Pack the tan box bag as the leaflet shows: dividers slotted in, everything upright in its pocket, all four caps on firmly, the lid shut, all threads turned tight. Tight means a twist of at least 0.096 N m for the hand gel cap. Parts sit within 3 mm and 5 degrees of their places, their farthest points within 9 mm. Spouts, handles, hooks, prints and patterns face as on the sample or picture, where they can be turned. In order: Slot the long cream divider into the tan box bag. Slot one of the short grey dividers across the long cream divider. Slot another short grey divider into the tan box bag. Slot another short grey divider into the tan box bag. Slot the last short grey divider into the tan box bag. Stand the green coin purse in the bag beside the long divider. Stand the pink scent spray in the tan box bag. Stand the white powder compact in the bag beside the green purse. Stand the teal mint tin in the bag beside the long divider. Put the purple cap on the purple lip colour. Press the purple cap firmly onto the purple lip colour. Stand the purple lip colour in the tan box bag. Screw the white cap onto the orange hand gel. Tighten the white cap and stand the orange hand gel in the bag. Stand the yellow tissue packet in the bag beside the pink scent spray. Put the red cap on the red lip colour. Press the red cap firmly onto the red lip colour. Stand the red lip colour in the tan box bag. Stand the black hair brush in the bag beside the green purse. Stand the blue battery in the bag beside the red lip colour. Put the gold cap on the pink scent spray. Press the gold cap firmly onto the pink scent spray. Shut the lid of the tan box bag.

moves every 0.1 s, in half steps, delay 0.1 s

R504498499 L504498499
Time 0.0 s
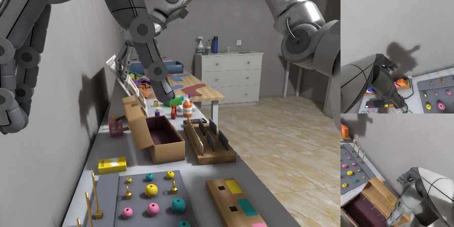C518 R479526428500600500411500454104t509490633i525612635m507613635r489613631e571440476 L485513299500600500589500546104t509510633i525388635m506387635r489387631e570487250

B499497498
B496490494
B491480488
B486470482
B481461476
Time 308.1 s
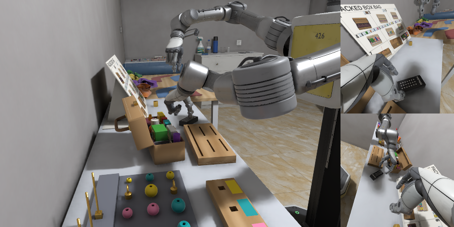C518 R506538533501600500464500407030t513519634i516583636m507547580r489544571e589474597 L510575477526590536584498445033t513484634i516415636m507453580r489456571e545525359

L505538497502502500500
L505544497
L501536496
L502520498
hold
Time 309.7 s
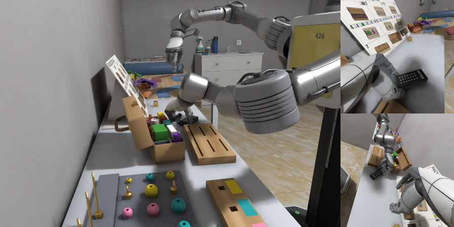C518 R506538533501600500464500407030t513519634i516583636m507547580r489544571e589474597 L511584477526590536583498445023t514478634i517425635m507453578r489456569e547532359

L502496498m500500497
L504484501e493482505
L505470505
L509462508
L512460510
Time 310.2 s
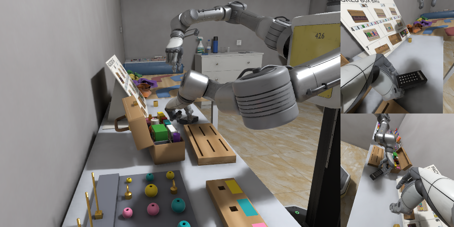C518 R506538533501600500464500407030t513519634i516583636m507547580r489544571e589474597 L511581478526590536583498445022t514477634i516425635m507453575r489456567e545528360

L514462515
L515464517
L517470517
L515474517
L510484510
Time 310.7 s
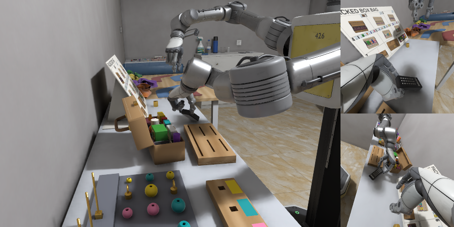C518 R506538533501600500464500407030t513519634i516583636m507547580r489544571e589474597 L514572482526590536583498445022t514477634i516425635m507453575r489456567e543524362

L506492503
hold
hold
hold
Lt501491499i501508499r500499499
L502496498t501486498i501513498m500499498r500499498
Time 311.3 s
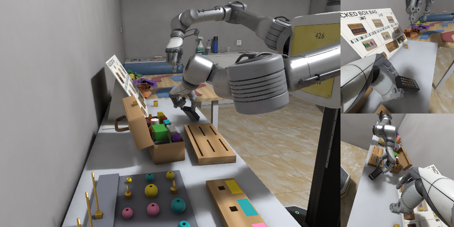C518 R506538533501600500464500407030t513519634i516583636m507547580r489544571e589474597 L515571483526590536583498444022t514477634i516425635m507453575r489456567e543524363

L502478498t501484497i501515497m500500497r500500497
L501454494498498502500t501485497i502516496m500500497r500499497
L497434481488490500500t501485497m500500497r500499497
L492424464478482498500t501485497m500500497r500499497e489404502
L486418443470476497500t501485497m500499497e495386495
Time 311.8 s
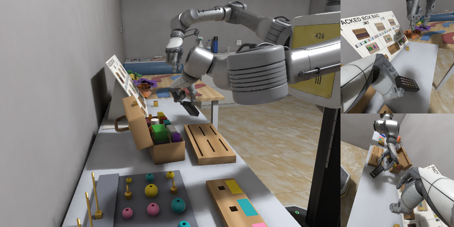C518 R506538533501600500464500407030t513519634i516583636m507547580r489544571e589474597 L514561480524591532586495449021t514476634i516425636m507453571r489455563e542511362

L479416423468474498500t501485497r500499498e506380489
Re496498497 L476422408467472500500t501485497m500499499e513390484
L473426402467472502500t501485497
R503494496 L472432399467472502500t501485497
L472442397467472502500t501485497
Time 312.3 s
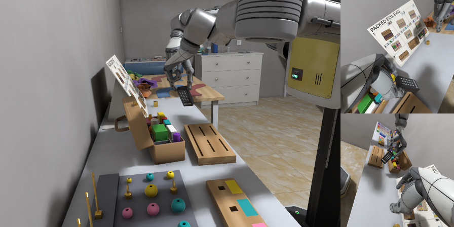C518 R506538533501600500464500407030t513519634i516583636m507547580r489544571e589474596 L508542458519598511595485474021t514476634i516425636m507452568r489454560e546485357

L471448393467472504500t501484497
L469456391466470508500t501484497
L467468388466468510500t501484497e521456487
R502498498 L468482386466468510500t501485497e518464489
L469508391465468512500t501485497e509484494
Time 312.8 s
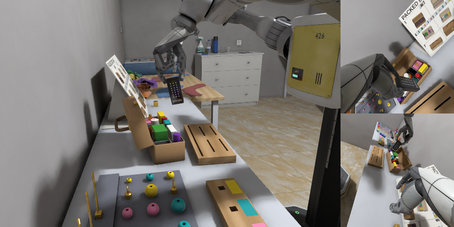C518 R506538533501600500464500407030t513519634i516583636m507547580r489544571e589473597 L499531430513598488599487505021t514476634i516425636m507452568r489454560e552472352

L471532401467468514500t501485496e498504502
L479556425471472515500t501484496e486524510
L487570451475478512500t501485497e479534516
L494568475484486509500t501485497e479536516
L498552487t501485497
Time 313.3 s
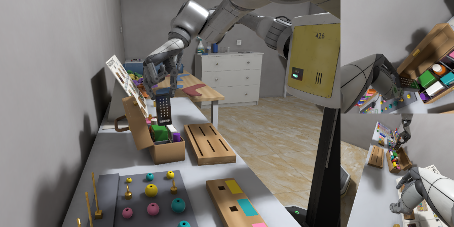C518 R506538533501600500464500407030t513519634i516583636m507547580r489544571e589473597 L493543409509594467595502530021t514476634i516425636m507452568r489454560e550477354

L503528494498498502500t501484497
Lt501484497
Lt501485497
Lt501485497
Lt501485497
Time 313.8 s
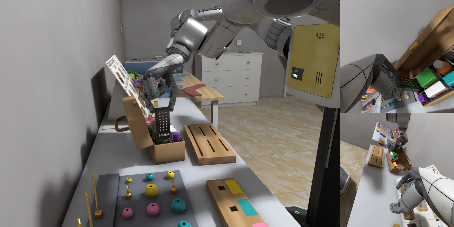C518 R506538533501600500464500407030t513519634i516583636m507547580r489544571e589473597 L493548409508593465595504531021t514476634i516426636m507452568r489454560e549479354

Lt501485497
Lt501485497
Lt501484497
Lt501484497
Lt501485497
Lt501485497
Lt501485497
Lt501485497
L502500498t501485497
L502504498502506500500t501484497
L502510498502510500500t501484497
L500516498t501485497
L502522498t501485497
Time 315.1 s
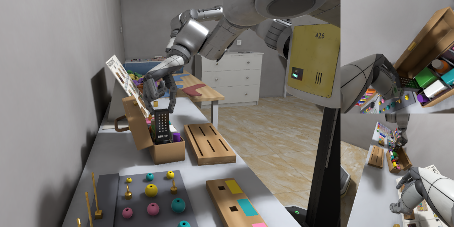C518 R506538533501600500464500407030t513519634i516583636m507547580r489544571e589473597 L492550408506594466596504527021t514476634i516425636m507452568r489454560e549480353

L502528498t501485497
L502534498t501484496
L502538498t501484496
L502538498502500500500t501485497
L502532498t501485497e495516503
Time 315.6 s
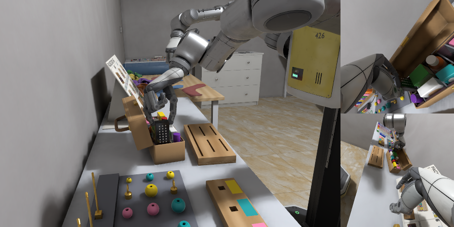C518 R506538533501600500464500407030t513519634i516583636m507547580r489544571e589473597 L492559409506594466596503527021t514476634i516425636m507452568r489454560e547487353

L502528498t501485497
L502520498t501485497
L502514498t501485497
Lt501485497
L502500498t501485497
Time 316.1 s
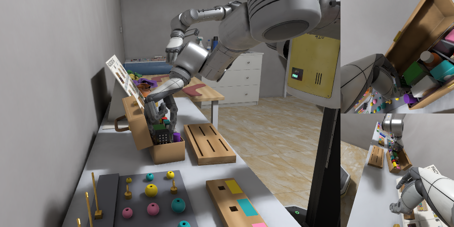C518 R506538533501600500464500407030t513519634i516583636m507547580r489544571e589474597 L492565409506594466596503527021t514476634i516426635m507452568r489454560e547489353

Lt501485497
Lt501485497
Lt501485497
Lt501485497
Lt500489498i501512498
Lt500496499i500504499
Lt500501500i500499500
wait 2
Lt500501500i500499500
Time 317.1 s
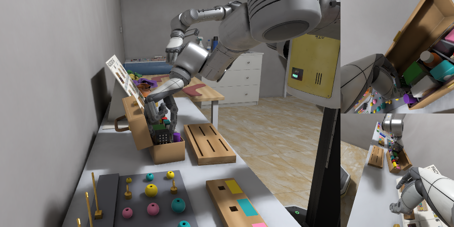C518 R506538533501600500464500407030t513519634i516583636m507547580r489544571e589474597 L492565409506594466596503527024t514478634i516424636m507452568r489454560e547489353

Lt499503500i500497500
Lt499504500i500496500
Lt500503500
Lt500501500i500499500
hold
hold
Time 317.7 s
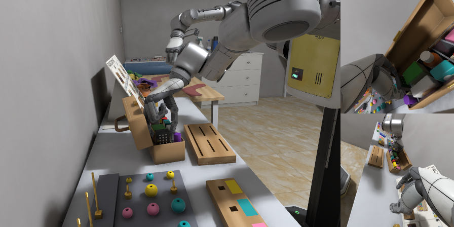C518 R506538533501600500464500407030t513519634i516583636m507547580r489544571e589474597 L492565409506594466596503527029t513481634i516420636m507452568r489454560e547489353

hold
Lt500501500
hold
hold
hold
hold
hold
Lt500502500
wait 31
Lt500502500
hold
hold
hold
hold
hold
hold
hold
hold
hold
hold
hold
hold
hold
hold
hold
hold
hold
Lt500501500
hold
hold
hold
hold
hold
hold
hold
hold
hold
hold
Lt500501500
Lt500501500
Lt500501500
Lt500500499
Lt500499500
Lt500500501m500500501r500500501
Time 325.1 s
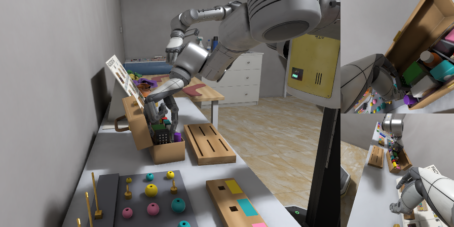C518 R506538533501600500464500407030t513519634i516583636m507547580r489544571e589474597 L492565409506594466596503527029t513481633i516420636m507452568r489454560e547489353

L502482498t500499501i500499500m500501506r500502505
L502462498i500498500r500503507
L508458489501494504500t499502500i500495500m500500507r500503507
L515466472504488509500i500494500m500500506r500501506
L529482442508478514500i500494500m500500505
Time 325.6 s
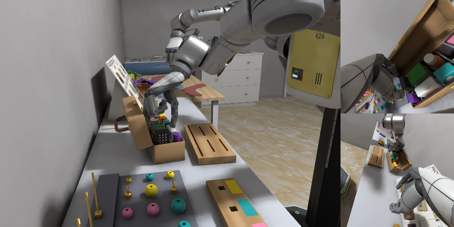C518 R506538533501600500464500407030t513519634i516583636m507547580r489544571e589474597 L493558407505594467595505530030t513482634i516417636m507453576r489457568e549485350

L542496412511472518500i500498500e544502427
L552504394511470520500i500500499e556506415
L557508388511470518500i500501500r500500501e565512410
L556510390509472516500m499500501e571514413
L554512392510474514500e575516420
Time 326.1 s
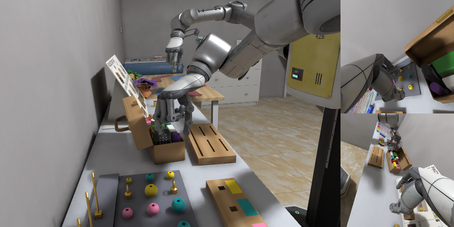C518 R506538533501600500464500407030t513519634i516583636m507547580r489544571e589474597 L504558384496597477583516553033t513483634i516415635m507453579r489457571e565487328

L554514392510474512500e583514424
L554516390510474512500e590510427
L554516390510476512500e597508434
L554514390512476512500e607506438
L554516392512476512500e610502445
